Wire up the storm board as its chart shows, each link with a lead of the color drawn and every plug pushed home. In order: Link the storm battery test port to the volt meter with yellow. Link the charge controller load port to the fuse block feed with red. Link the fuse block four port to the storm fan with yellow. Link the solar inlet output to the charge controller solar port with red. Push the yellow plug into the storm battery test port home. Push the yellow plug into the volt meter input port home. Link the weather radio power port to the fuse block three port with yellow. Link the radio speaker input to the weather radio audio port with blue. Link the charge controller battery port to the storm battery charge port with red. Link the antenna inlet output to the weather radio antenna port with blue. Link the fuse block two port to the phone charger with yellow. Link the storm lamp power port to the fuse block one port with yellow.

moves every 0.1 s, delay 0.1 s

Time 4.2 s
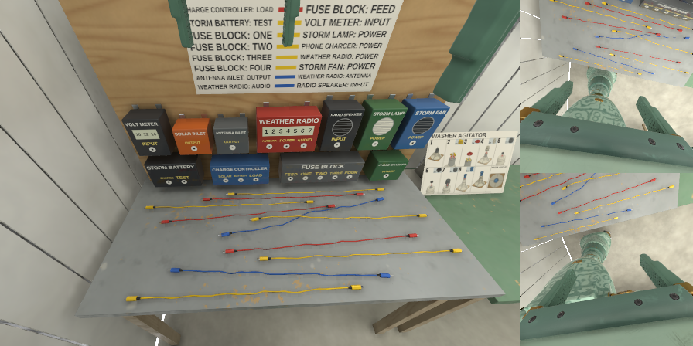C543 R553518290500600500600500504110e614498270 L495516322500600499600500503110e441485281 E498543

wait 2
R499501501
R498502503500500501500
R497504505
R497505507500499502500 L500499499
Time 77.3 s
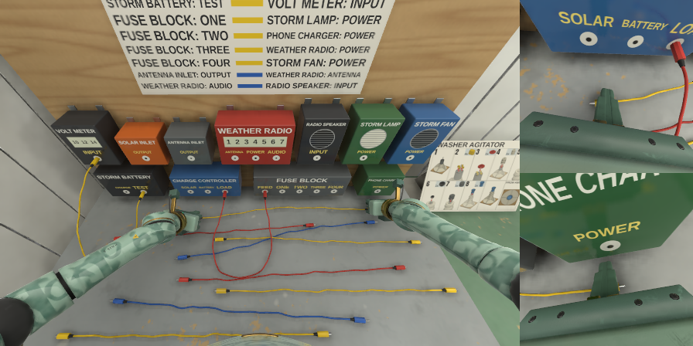C548 R607668364495572569600500507000e614587266 L445667349517574565597500474000e397600257 E500547

R499500485497490500500 L499499496497497501510
R500500485497489499500 L499493499497493501506
R500499487497490499500 L500487501498489500508
R500497490 L500488500499486500500
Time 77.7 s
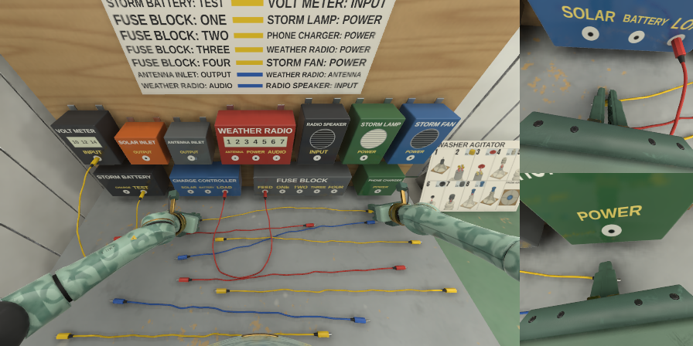C548 R607668358485574565597500523000e619580266 L445665347513576563598500480002e399601256 E500547

R499496494498499500510 L499492499499485500504
R499492498498503500506 L499495499499487500500
R498489500498507500500 L499497499499489500500
R499487500499510500506 L499497499500489500500
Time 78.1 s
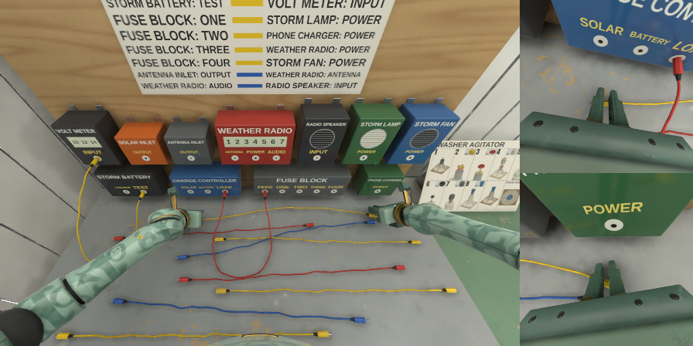C548 R606666356486577563597500522002e622577265 L444662347500577563600499500010e404605254 E500547

R501489499499513500500 L500497498500487500500
R502492499499517500505 L500496498499485499505
R501494499500519501500 L500496499499485499500
R501495499500519501503 L499497499499485499504e518508501
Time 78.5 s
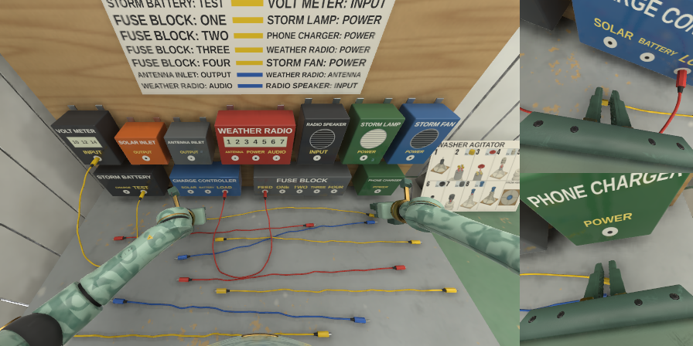C548 R607662356499578563600501501010e621582260 L444660347489578561598498520015e411609253 E500547

R501495498499519501500 L499497498499485500500
R500495498499519501504 L499496498500484500503
R501495497499519501500 L500496498500484499500
R500496497500519501504 L500496498499485499503
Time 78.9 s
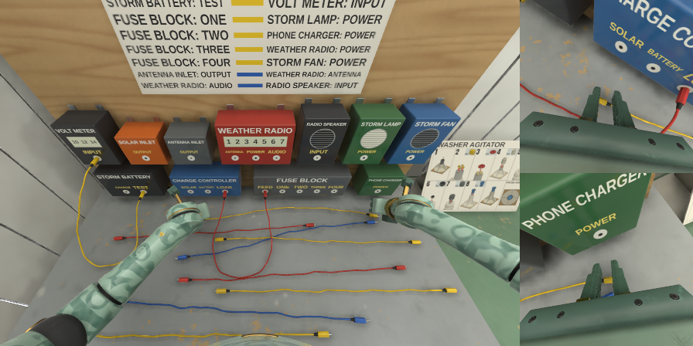C548 R607660355515579560596502473017e619586258 L444659346476579557591497542022e420612253 E500547

R501495498500519500500e491507504 L500496498499485500500
R500496497499518501504 L500496498500485499503
R500495497499518501500 L499496498500484499500
R500496497499519501504 L499497498500484499503
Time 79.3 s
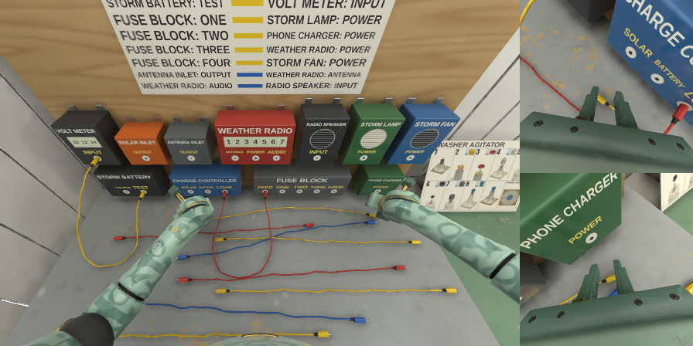C548 R607658353529580553585503448025e615590260 L444657345466580549579496561028e430614254 E500547

R500496498500519501500 L500496499500485499500e520500507
R501496498500519501504 L500496498500485499504e519499508
R501495497500519501500 L500496498499485499500
R500495497500518501504 L500496498500485499503
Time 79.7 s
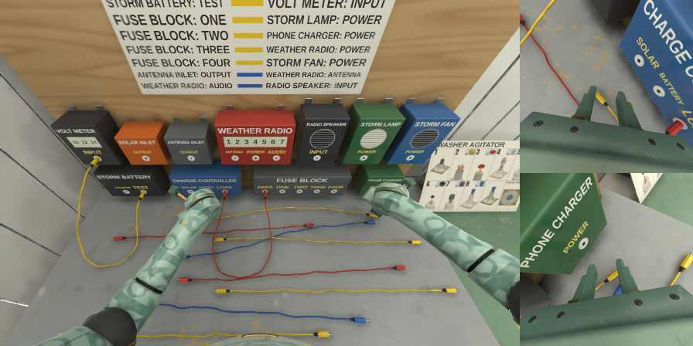C548 R608656352541581542567504426033e609594263 L444656345457581540563495578035e439614257 E500547

R500495497500518501500 L499496498500485499500
R500495497500518501500 L500496498500485499500
R500497497500515501500 L500497499500488500500
R501498498500510501500 L500498499500492500500
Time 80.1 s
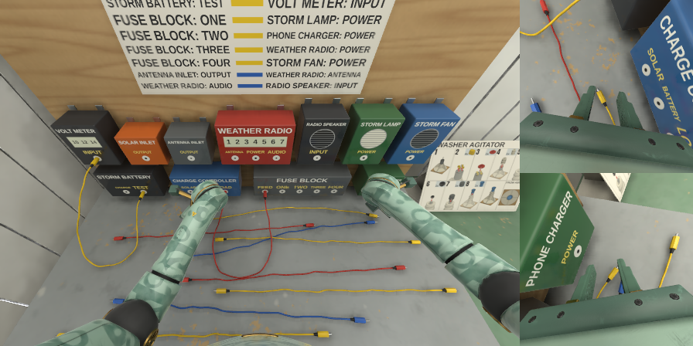C548 R608654351549582530546505411037e602597267 L444654344451582529544495590038e447612260 E500547

R501498499500505500500 L500499499500495500500
R500499500500502500500
R500499500
L499499500
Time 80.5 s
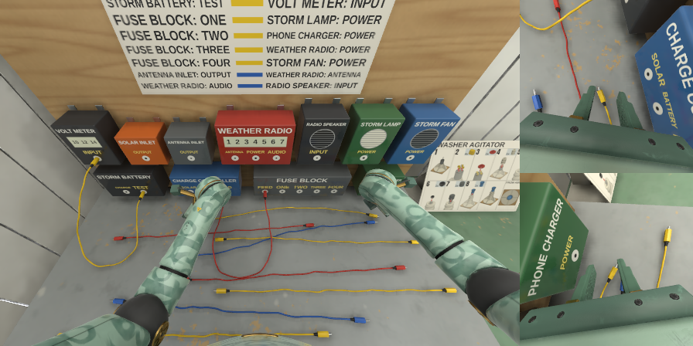C548 R608654351551582526539505408037e601597268 L444654344449582526539495592038e449612261 E500547

hold
hold
R499504499499503500496 L500502499
R498509499499507499493 L500506500499500500500
R497516499498511499500e482502514 L499511500
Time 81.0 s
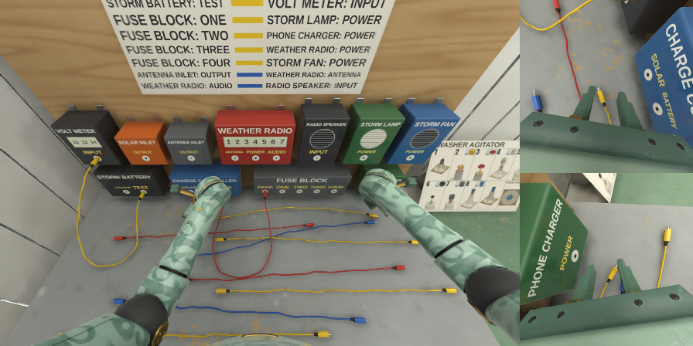C548 R608655351552582524536504407030e599597269 L443655344449582526539495592038e449612261 E500547

R496522498497514499500e476501519 L499515500498501501500
R496522498498513499500e476500518 L499517499498501501500
R496519498498510499500 L500516499498500501500
R498514499 L500516499
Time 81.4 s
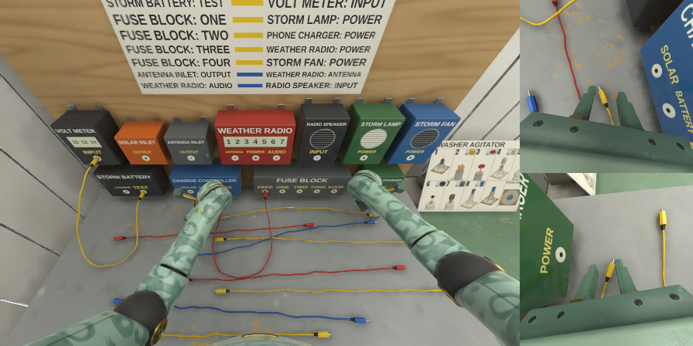C548 R607664350557582511519501402030e589597277 L443661344448582524539498592038e448611263 E500547

R499509501 L500516500499500500500
R500507502 L500513500
R499506502 L500510499
R499504501 L500507499
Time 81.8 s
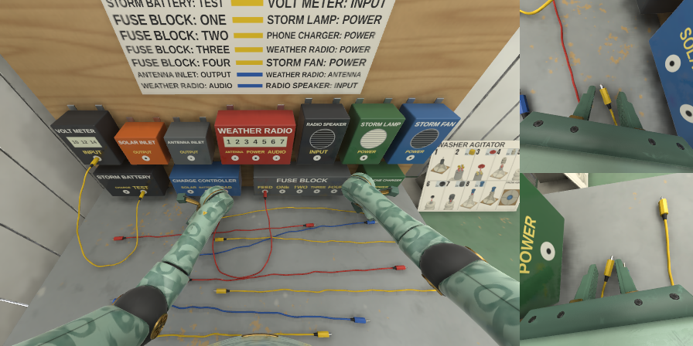C548 R606668351557582509516500401030e586597279 L443667344447582523539500592038e448611264 E500547

R499503500 L500504500
L500502500
hold
hold
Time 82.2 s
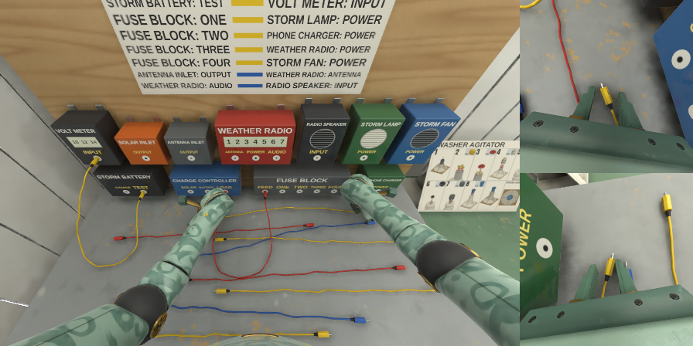C548 R606669351557582509516500401030e585596280 L443669344447582523539500592038e448610265 E500547

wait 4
L500501499
hold
hold
R500500500500500500469 L500501500500500500463
hold
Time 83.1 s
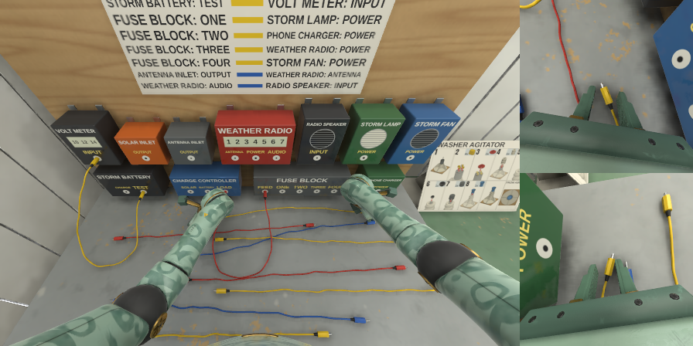C548 R606669351557582509516500401030e585596280 L443669344447582523539500592038e448610265 E500547

hold
hold
R500498499 L499500500
R500494498 L500497499e496501499
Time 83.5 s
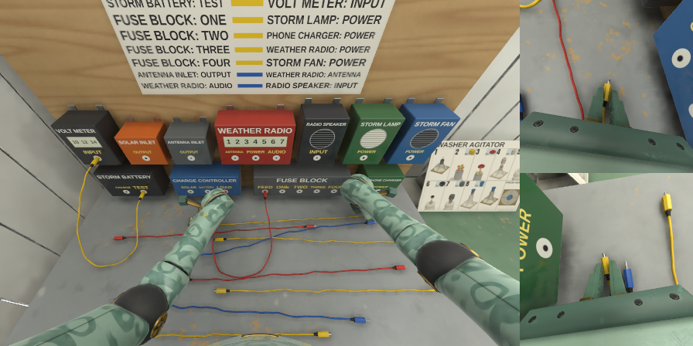C548 R606669351557582509516500401011e585597279 L443669344447582523539500592012e448610265 E500547

R499489495 L501492496
R497484489 L501487493
R497480480500498500500 L502483487
R498477471500496500500 L502480481500498500500
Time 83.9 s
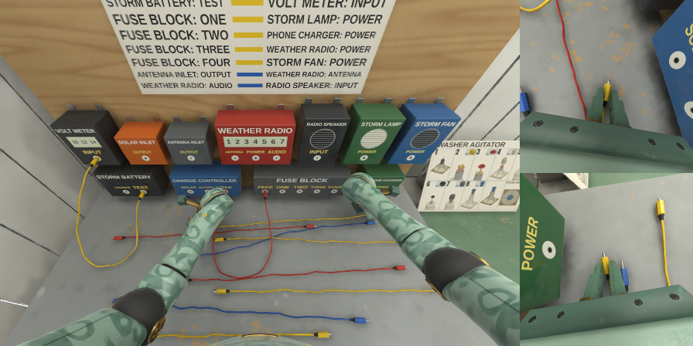C548 R605665348557582509516500401011e589598275 L444666342447582523539499592012e447611262 E500547

R500477462500495500500e529509460 L501479474499497500500
R501479455500494500500e530505456 L500480467499496501500
R501482451499494500500e528502454 L498482462500496501500e504508468
R501484449499494499500 L498483460500496501500e498507469
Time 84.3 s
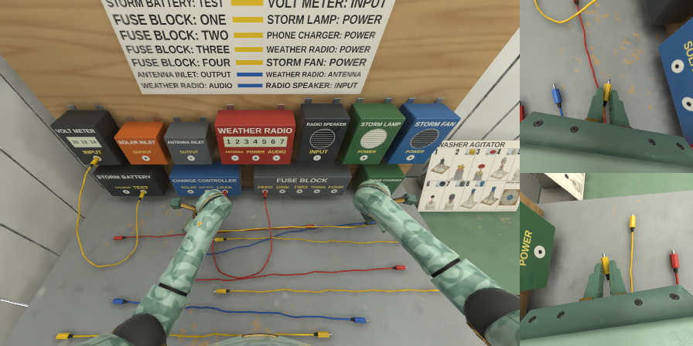C548 R605655331555582516526501403011e604602253 L444657330447582521536500593012e450616248 E500547

R500487448499496499500 L499485460499496501500e497506469
R500491447499498500500 L499487459e496505469
R501494446 L499490458499498501500e494504466
R501495445 L499493457e496502463
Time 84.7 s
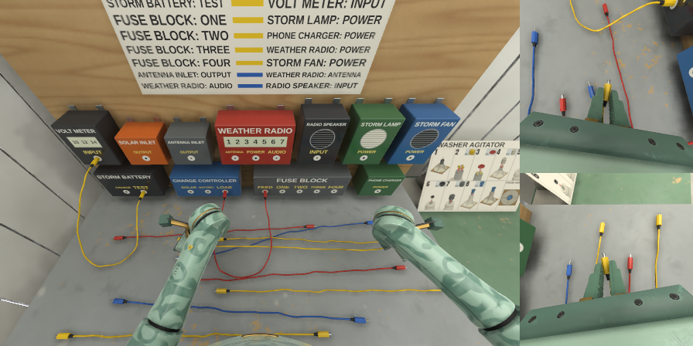C548 R605650309554582519531501405011e613599234 L444651313446582519532500595012e448618234 E500547

R498495449499500499500 L500495457e498499461
R495494456499498500500e505491463 L500496457e497497460
R490493471499495500500e498498471 L500496460e495496462
R483492489500491499500 L499495464500501500500
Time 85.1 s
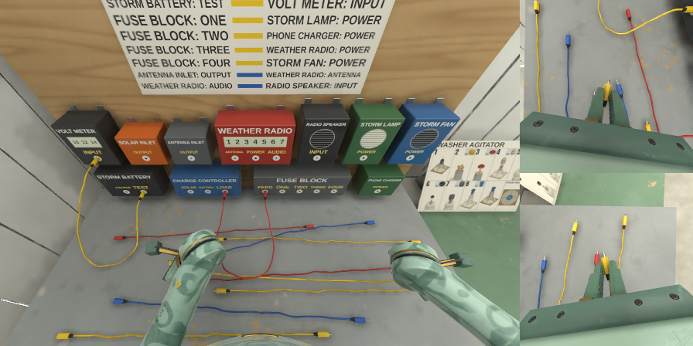C548 R603647289553582519533501406011e617595219 L444649295446582518532500595012e446617218 E500547

R475490509500488499500 L498494476500503500500
R469488525500484500500 L498493492499506500500
R466487535500482500500 L497492510499509500500
R465487538500481500500e489512533 L496491525500512500500
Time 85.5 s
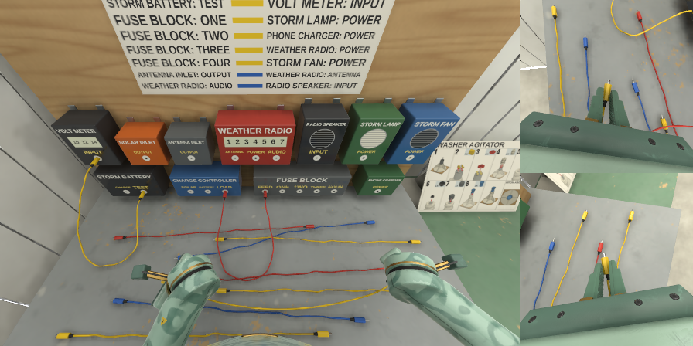C548 R592642294549582530552500414011e612600225 L443646287447582521538500593012e442616212 E500547

R464486538500481500500e490509536 L495490534500514500500
R464486538500481501500e489506536 L495489538500515500500e480504531
R464486539500480501500e488504536 L496489539500515500500e479502532
R463486539500480501500e488502537 L496489539500515500500e480500532
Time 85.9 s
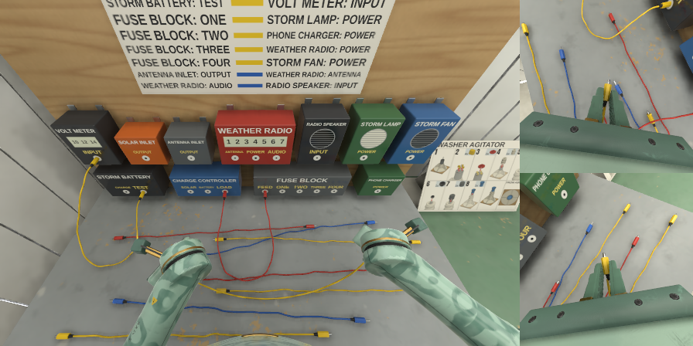C548 R577636311539582542573500432011e607604240 L441641302452582532556501583012e434618225 E500547

R464486538500481501500e488499538 L495489539500515500500e480499531
R464487538500481500500e489497537 L495489539501515499500e478496531
R466487536500482500500e489495535 L496490536500514499500e479495528
R470488532500484501500 L496491531500513500500
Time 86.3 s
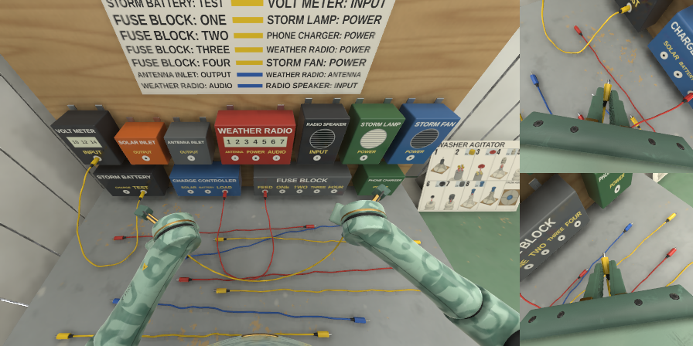C548 R561630327526582551590499455011e601603256 L439637318461582542573500568012e426617238 E500547

R477491524500487501500 L497492524500510500500
R484494516500491501500 L498494516501507499500
R491496509500495501500 L499497509501504499500
R497498504
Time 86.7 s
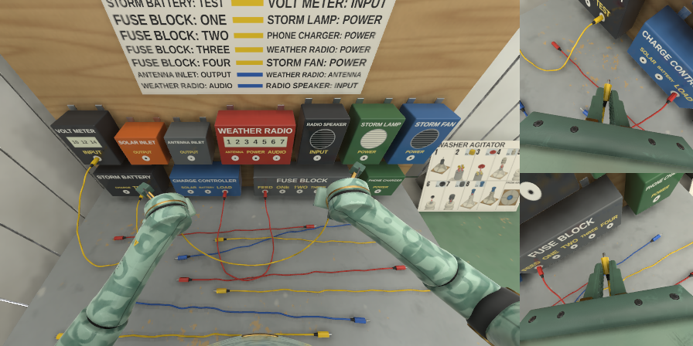C548 R552627337517582555596500471011e598601263 L438634328467582546581500558012e422615244 E500547

L500499501
hold
hold
B500499499
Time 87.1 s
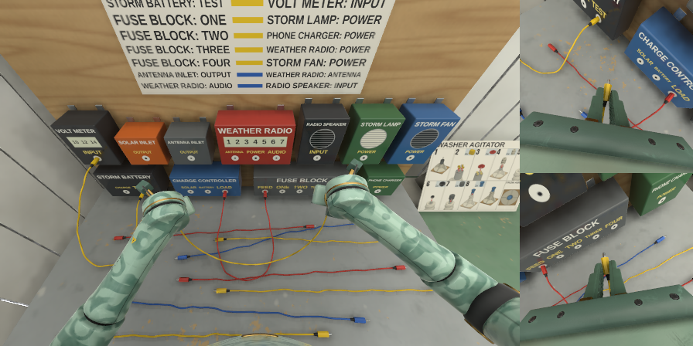C548 R552627337516582555596500472011e598601264 L438634328467582547582500557012e421615244 E500547

B500494494
L501499499 B500485486
L503499499500500501500 B499475476
B498466467
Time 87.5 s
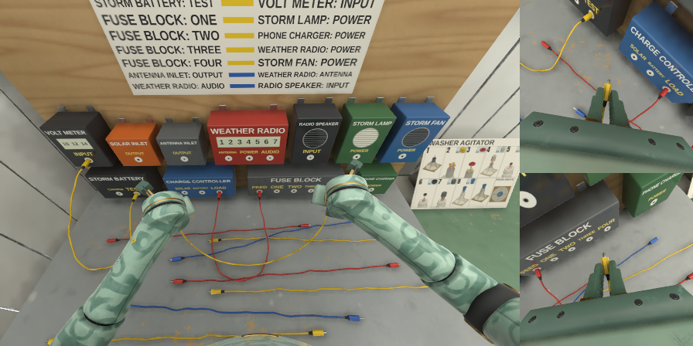C548 R553627337516582555596500472011e599601263 L439635328468582547582500557012e422615244 E500547

R502500499 B498459461
B498454456
L500499500 B497451452
B497449450
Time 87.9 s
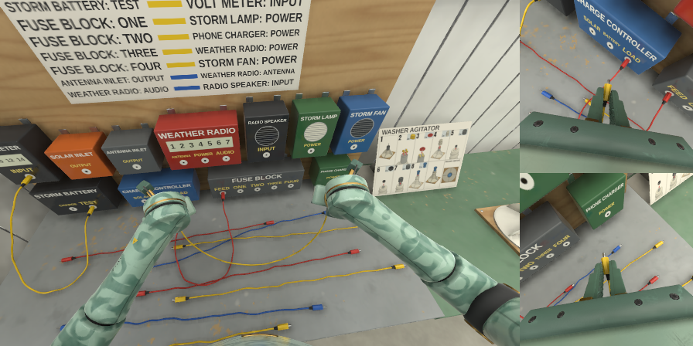C548 R552627337516582555596500472011e599601263 L438634328467582547582500557012e422615244 E500547

B497450451
B497453455
B498459461
B499466467
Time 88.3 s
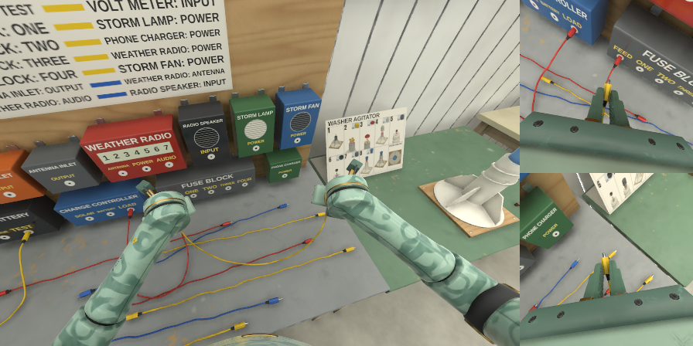C548 R552627337516582555596501472011e598601264 L438634328467582547582500558012e421615244 E500547

B499475475
B499484485
hold
hold
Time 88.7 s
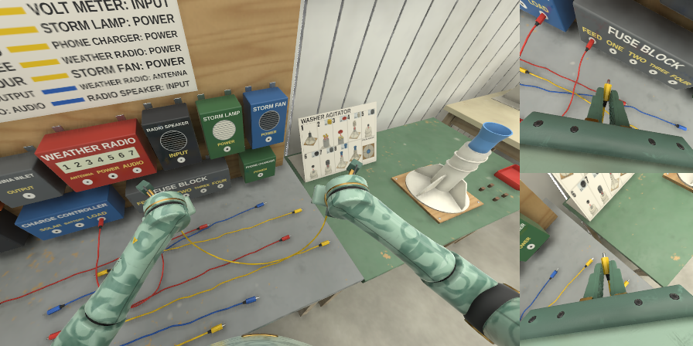C548 R552627337516582555596501472011e598601264 L438634328467582547582500558012e421615245 E500547

hold
hold
hold
hold
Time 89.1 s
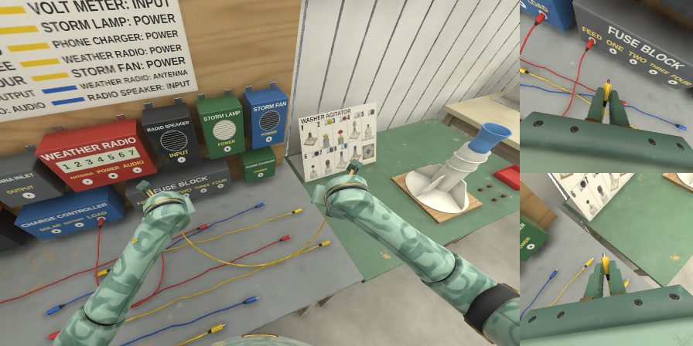C548 R552627337516582555596500472011e598601264 L438634328467582547582500557012e421615244 E500547

hold
hold
hold
R497498504500498500500 L504501502500501500500
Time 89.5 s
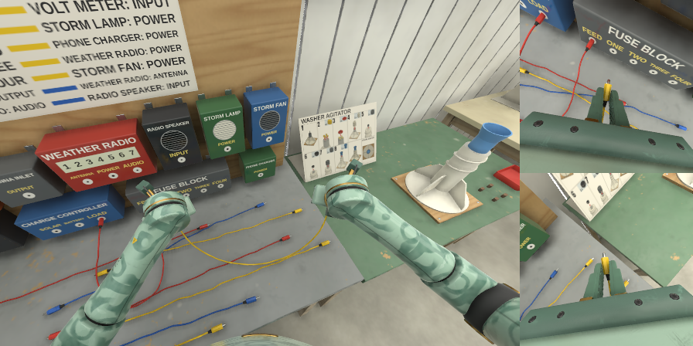C548 R552627337516582555596500472011e598601264 L438634328467582547582500557012e422615244 E500547

R493495509500495500500 L509504504500502500500
R487492517500491500500 L517508508500504500500
R482490525500487500500 L525512512500507500500
R477487531500484500500 L531514515500509500500
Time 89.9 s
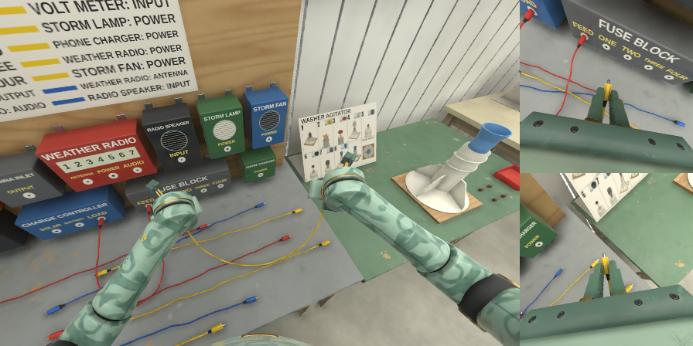C548 R547624344509582556599500484011e596599270 L445638332469582549585500553012e424615248 E500547

R473485535500481500500 L533516517500509499500e505496518
R472483537500480500500 L530516520501509499500e504495521
R473483537500481501500 L526516522501508499500e504494521
R474483537501482501500 L518516525500507500500e503492523
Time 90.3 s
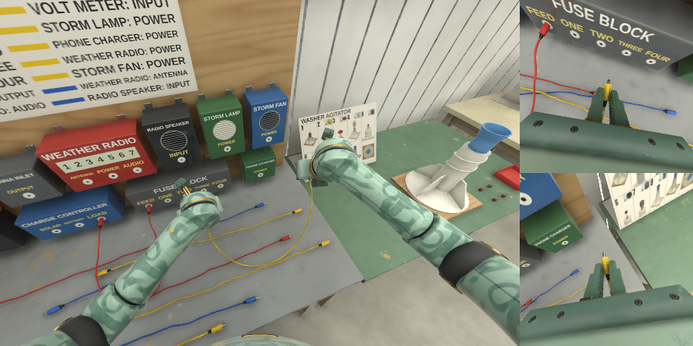C548 R535618360494582556599500511011e591592282 L458645340476582552591500542012e426613256 E500547

R476483537501484501500 L510515528500506500500
R479485534501487501500 L504513527500505499500
R482487530501490500500 L500511524
R488490521501493500500 L498508518500502499500
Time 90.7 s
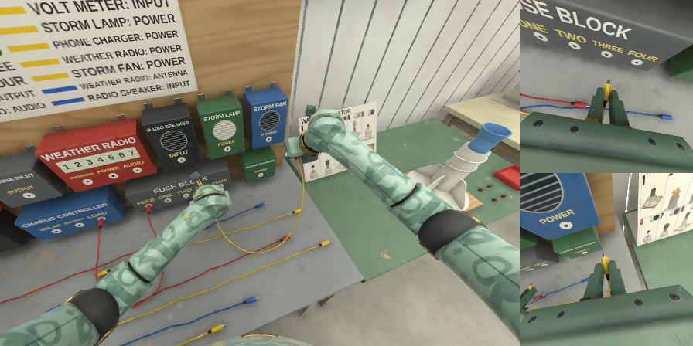C548 R526612374482582555595500531011e583584291 L461651351479582553593500536012e427609265 E500547

R493493513500496500500 L499504511
R497496506500498500500 L499501505501501500500
L500500501
hold
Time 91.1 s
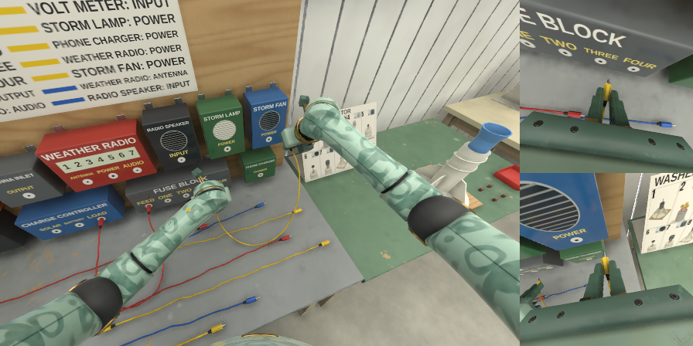C548 R524610378480582554594500535011e580582294 L460652355480582554594500535012e427608267 E500547

hold
hold
R499500500 L500500500
R494500500 L504500503
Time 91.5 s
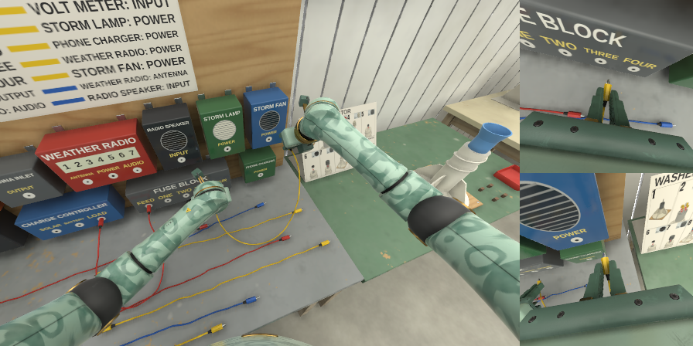C548 R524610378480582554594500535011e580582294 L460652355480582554594500535012e427608267 E500547

R488501501 L509501507
R481502502 L515502512499500500500
R475502503499500500500 L519502516
R476501504 L516501516
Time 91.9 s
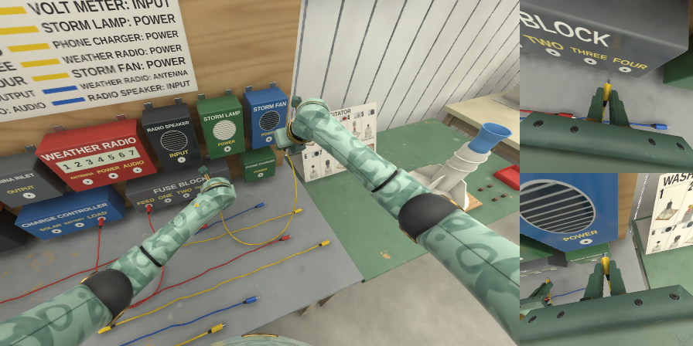C548 R517611379480582553594500535011e574581296 L466653360480582553594500535012e434606272 E500547

R481500506 L509501514
R488500508 L502500511
R493499509 L499499510
R496499508 L497499509
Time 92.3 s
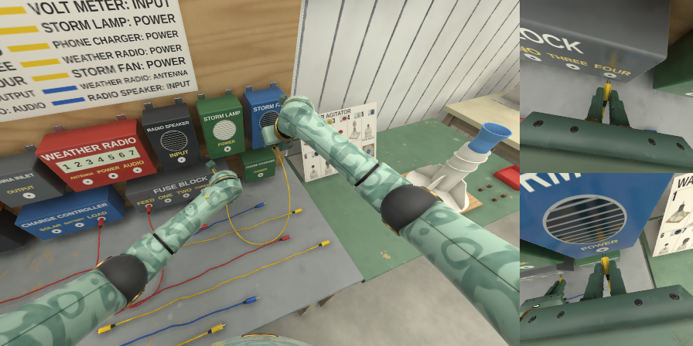C548 R511611383480583553594500535011e567579298 L468654365480582553594500535012e437603277 E500547

R497499508 L496499508
R497499510 L496500509
R496500512 L496499510e498494508
R496500512 L496499511
